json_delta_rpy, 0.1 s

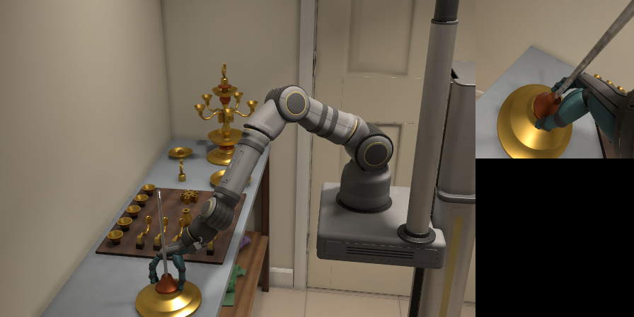R 520 330 54, 8 29 -95, 97 -25 1, 60, tips 13 2 105, 20 75 105, 5 75 105. Base. Camera 146 1336 857, 17 -89 -42, -98 -18 -2

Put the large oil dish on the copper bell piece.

{"arm": {"position": {"x": -2.3, "y": -7.9, "z": 5.3}}}
